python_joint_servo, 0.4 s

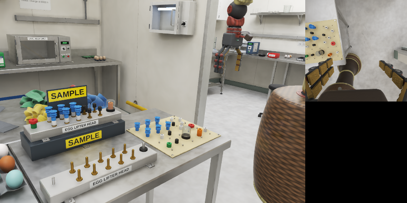R joints 20 10 30 102 0 38 -20, 507 -174 1125, 0 0 -100, 0 -100 0, 132. Torso joints 411. Base. Camera -159 793 1319, 75 -59 -31, -60 -80 5
arm.servo_j([0.350, 0.175, 0.528, 1.775, 0.001, 0.659, -0.350])
arm.gripper.move(0.132)
torso.move(0.411)
base.move(0.000, 0.000, 0.000)

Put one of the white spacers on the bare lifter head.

arm.servo_j([0.195, 0.185, 0.566, 1.799, -0.002, 0.591, -0.206])
arm.gripper.move(0.092)
